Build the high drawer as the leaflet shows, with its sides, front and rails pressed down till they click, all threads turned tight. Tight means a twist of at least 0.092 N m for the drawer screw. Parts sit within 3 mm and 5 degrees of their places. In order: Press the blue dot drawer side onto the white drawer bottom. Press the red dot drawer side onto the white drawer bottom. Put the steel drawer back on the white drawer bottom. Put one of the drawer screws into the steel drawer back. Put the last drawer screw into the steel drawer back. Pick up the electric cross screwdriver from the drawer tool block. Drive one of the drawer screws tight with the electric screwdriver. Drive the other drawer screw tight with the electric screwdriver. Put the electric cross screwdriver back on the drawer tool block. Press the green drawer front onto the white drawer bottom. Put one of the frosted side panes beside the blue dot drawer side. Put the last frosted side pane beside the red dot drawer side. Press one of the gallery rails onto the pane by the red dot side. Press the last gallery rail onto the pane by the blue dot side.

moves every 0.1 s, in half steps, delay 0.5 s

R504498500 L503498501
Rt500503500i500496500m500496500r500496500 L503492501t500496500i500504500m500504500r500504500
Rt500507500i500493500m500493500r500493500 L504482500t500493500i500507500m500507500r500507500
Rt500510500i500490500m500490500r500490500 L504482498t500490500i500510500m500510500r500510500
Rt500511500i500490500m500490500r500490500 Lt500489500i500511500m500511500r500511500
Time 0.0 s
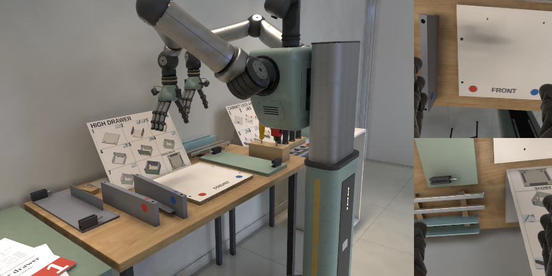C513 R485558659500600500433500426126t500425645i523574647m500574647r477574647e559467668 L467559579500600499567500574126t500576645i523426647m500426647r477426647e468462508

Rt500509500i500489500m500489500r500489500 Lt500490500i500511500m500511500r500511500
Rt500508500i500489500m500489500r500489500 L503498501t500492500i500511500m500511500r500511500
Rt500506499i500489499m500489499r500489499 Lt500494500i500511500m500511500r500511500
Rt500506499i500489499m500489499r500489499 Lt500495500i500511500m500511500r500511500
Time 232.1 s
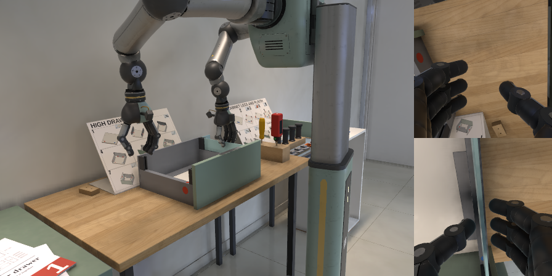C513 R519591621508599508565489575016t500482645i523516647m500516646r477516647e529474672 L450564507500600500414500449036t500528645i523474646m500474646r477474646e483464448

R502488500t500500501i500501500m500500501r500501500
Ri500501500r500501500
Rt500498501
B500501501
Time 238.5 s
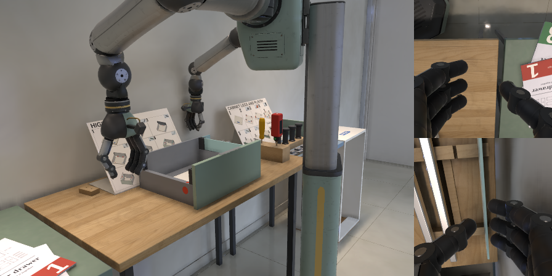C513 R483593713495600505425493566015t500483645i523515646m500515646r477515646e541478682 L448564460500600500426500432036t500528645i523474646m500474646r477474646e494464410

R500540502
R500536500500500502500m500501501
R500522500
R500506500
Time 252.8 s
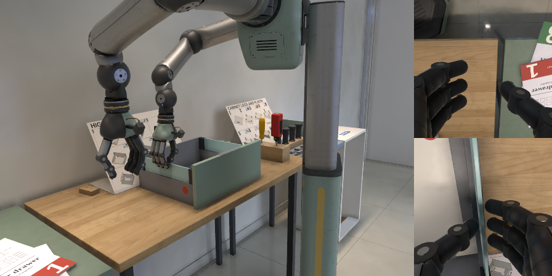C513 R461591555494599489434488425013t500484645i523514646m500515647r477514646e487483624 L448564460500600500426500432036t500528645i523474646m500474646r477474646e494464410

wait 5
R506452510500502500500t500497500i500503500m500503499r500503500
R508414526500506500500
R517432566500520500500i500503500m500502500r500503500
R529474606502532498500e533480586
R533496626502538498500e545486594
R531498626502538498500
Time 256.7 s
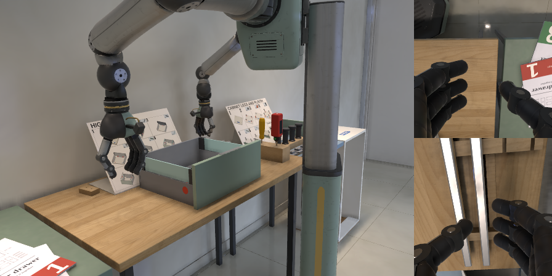C513 R497599701501600500425501567022t500479645i523519646m500519647r477519646e550477684 L448564460500600500426500432036t500528645i523474646m500474646r477474646e494464410

R502514498
R502542496500500502500
R500554494
R502550496
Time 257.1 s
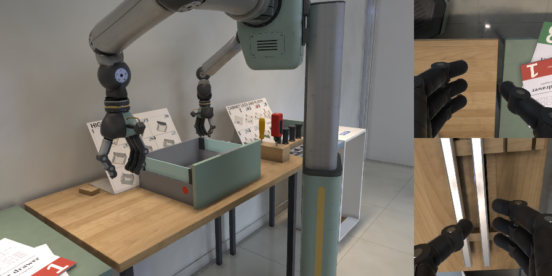C513 R497599701501600500425501567022t500479645i523519646m500519647r477519646e550477684 L448564460500600500426500432036t500528645i523474646m500474646r477474646e494464410

R500542498
R502540500
R502530500
hold
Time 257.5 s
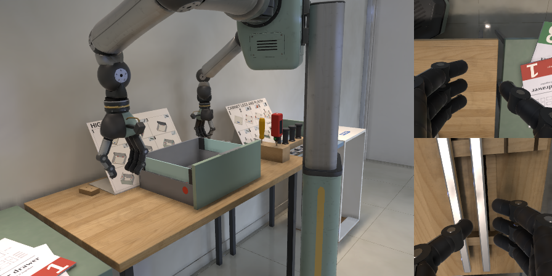C513 R497605701501600500425500567022t500479645i523519646m500519647r477519646e547481682 L448564460500600500426500432036t500528645i523474646m500474646r477474646e494464410

hold
hold
hold
hold
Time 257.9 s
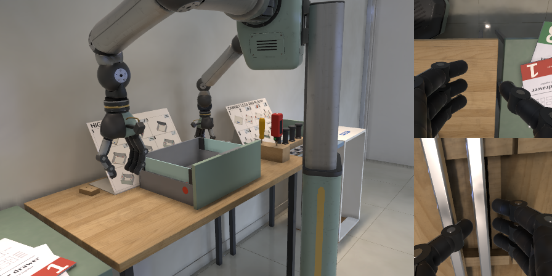C513 R497615701501600500425500567022t500479645i523519646m500519647r477519646e543487680 L448564460500600500426500432036t500528645i523474646m500474646r477474646e494464410

R500498498
Re492496498
hold
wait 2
Rt500501500i500499500m500498500r500499500
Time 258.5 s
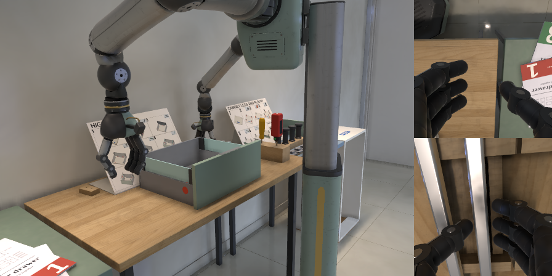C513 R497616701500600500425500567022t500479645i523519646m500519647r477519646e543487680 L448564460500600500426500432036t500528645i523474646m500474646r477474646e494464410

Rt500504500i500495500m500495500r500495500
Rm500495500
Rt500504500i500495500m500495500r500495500
Rt500504500i500495500m500495500r500495500
Rt500499500i500495500m500497500r500495500
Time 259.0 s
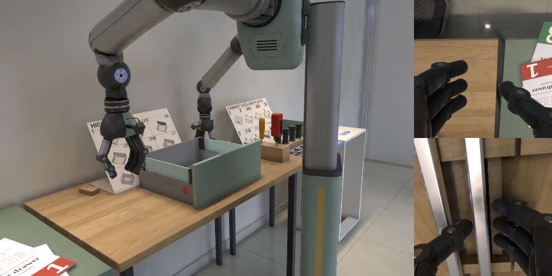C513 R496616700500600500425500566022t500479645i523519646m500518647r477519646e543487680 L448564460500600500426500432036t500528645i523474646m500474646r477474646e494464410

Rt500501500i500499500m500499500r500499500
Rt500511496i500495498m500494498r500496498
Rt500522490i500491496m500489495r500491496
Rt500528485i500486494m500485493r500487494
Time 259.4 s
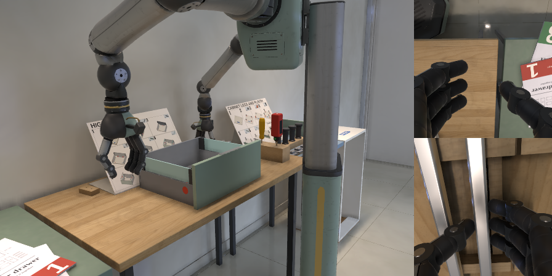C513 R496616700500600500425500567014t500482645i523513647m500513647r477513647e543487680 L448564460500600500426500432036t500528645i523474646m500474646r477474646e494464410

hold
Rt500526486i500485493m500484493r500486493
Rr500485494
Rt500525487
hold
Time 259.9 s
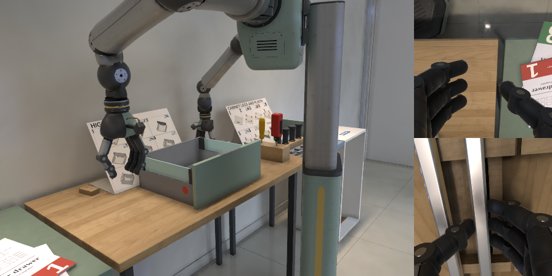C513 R497616700500600500425500567011t500484644i523512647m500512647r477512646e543487680 L448564460500600500426500432036t500528645i523474646m500474646r477474646e494464410

R502490500 L498498508500502500500
R502444500 L480498546500514500500
R502394500 L463500588500528500500
R502372500 L457500604500532500500
R504378492500498500500e550434519 L461498596500530500500
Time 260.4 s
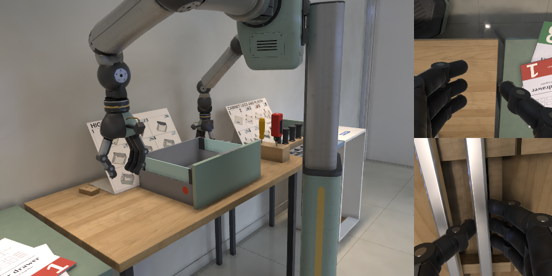C513 R497616700500600500425500567010t500485644i523512646m500512647r477512646e543487680 L448564460500600500426500432036t500528645i523474646m500474646r477474646e494464410

R506398468500492500500 L475498562500520502500
R509424440500482500500 L490498528502510502500
R515454406500472500500 L500498506
R519478382500466500500 L502498498
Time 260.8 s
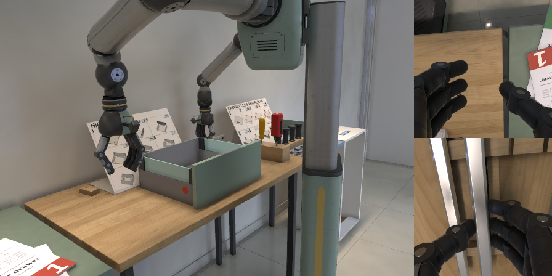C513 R497601700500600501425500567010t500485644i523512646m500512647r477512646e552476685 L443564473500600500418500443036t500528645i523474646m500474646r477474646e478463420

R517492372500464500500 L500500498500500500500
R515496374500464500500e486500500
R515498372500462500500e470500498
R511496370500462502500e454502494
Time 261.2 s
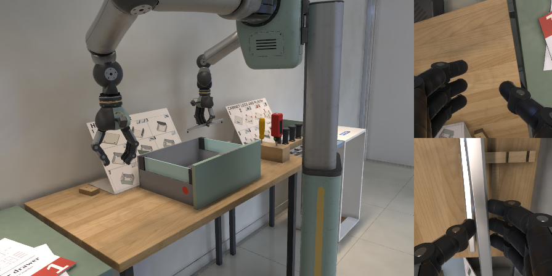C513 R498582692499600501419499559010t500485644i523512646m500512647r477512646e561468687 L438564485500600500411500454036t500528645i523474646m500474646r477474646e471463426

R503496374500462502500
R491496372498460500500
R481496372498458500500
R475496372500458500500
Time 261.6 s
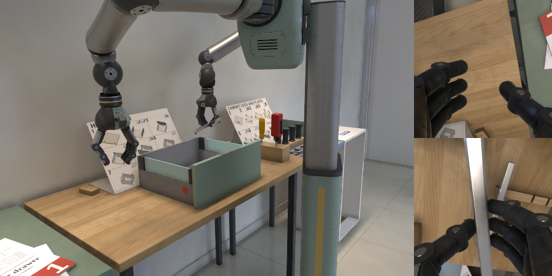C513 R501580664499600501406498535010t500485644i523512646m500512647r477512646e559468687 L438564485500600500411500454036t500528645i523474646m500474646r477474646e471463426

R473496374500460500500e379514447
R471496374498458502500e381512433
R465494378498458502500e387510423
R457494382498460502500e395512413
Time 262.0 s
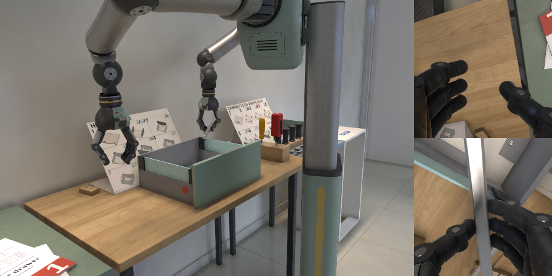C513 R500579636498600500400498506010t500485644i523512646m500512647r477512646e542471683 L438564485500600500411500454036t500528645i523474646m500474646r477474646e471463426

R445496391500462502500e405508409
R437496395500460502500e415506403
R431494395498460502500e427502403
R431496397498462502500e437500401
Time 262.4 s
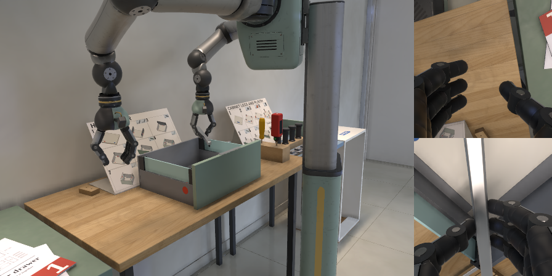C513 R493579609497600499403497474010t500485644i523512646m500512647r477512646e516474669 L437564485500600500411500454036t500528645i523474646m500474646r477474646e471463426

R433494401498462502500e445498399
R443494413498466502500e459498412
R465496444498480502500e475498440
R484498474498490502500e488500466
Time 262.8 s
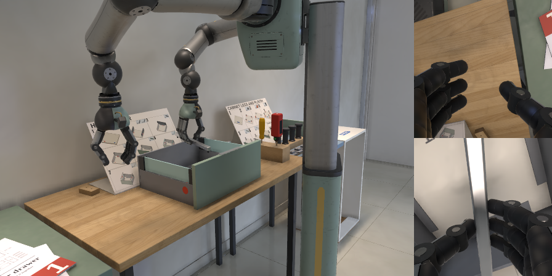C513 R480578584497600498416496447010t500485644i523512646m500512647r477512646e497475648 L437564485500600500411500454036t500528645i523474646m500474646r477474646e471463426

R496498496e496502488
hold
R504498504500500500500
hold
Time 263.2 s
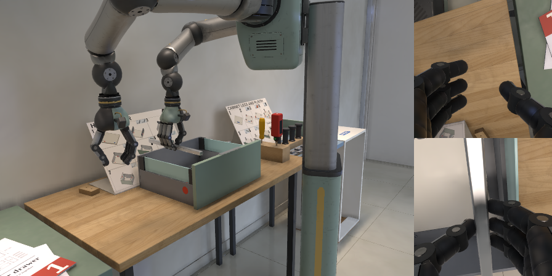C513 R465578563497600496432495426010t500485644i523512646m500512647r477512646e487475630 L437564484500600500411500454036t500528645i523474646m500474646r477474646e471463426

R502498500
hold
hold
Rt500524488r500484493
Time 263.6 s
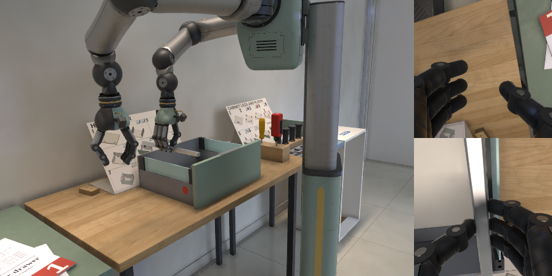C513 R464578562497600496434494425010t500485644i523512646m500512647r477512646e487475629 L437564485500600500411500454036t500528645i523474646m500474646r477474646e471463426

R504498504
R504500504
hold
hold
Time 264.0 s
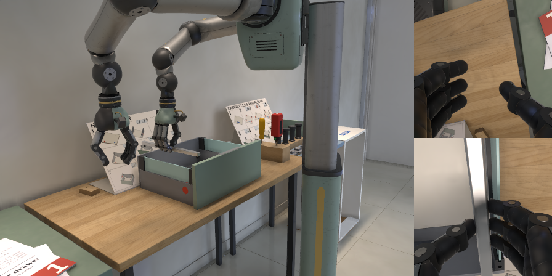C513 R464578562497600496434495425010t500485644i523512646m500512647r477512646e487475628 L437564484500600500411500454036t500528645i523474646m500474646r477474646e471463426

hold
R496500492
R488504480
R486506476502500498500
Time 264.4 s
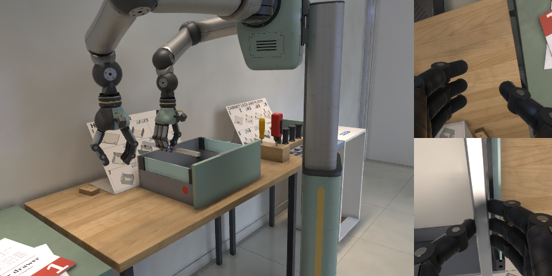C513 R464578562497600496434495425010t500485644i523512646m500512647r477512646e487475629 L437564485500600500411500454036t500528645i523474646m500474646r477474646e471463426

R486508476
R492514484
R500520492
hold
R504504502
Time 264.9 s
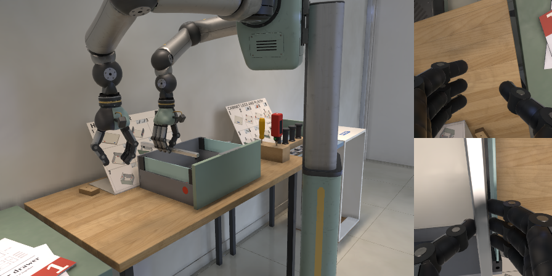C513 R462579559497600496434495425010t500485644i523512646m500512647r477512646e486476624 L437564485500600500411500454036t500528645i523474646m500474646r477474646e471463426

hold
hold
hold
hold
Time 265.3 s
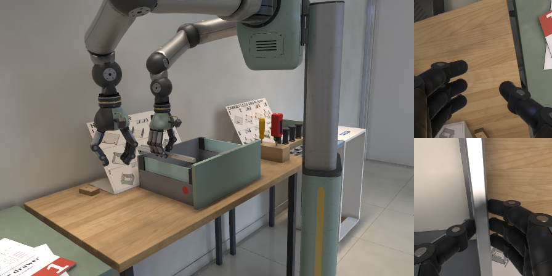C513 R460582556498600497434496425010t500485644i523512646m500512647r477512646e485478621 L437564484500600500411500454036t500528645i523474646m500474646r477474646e471463426

R502496500
hold
R502498500
hold
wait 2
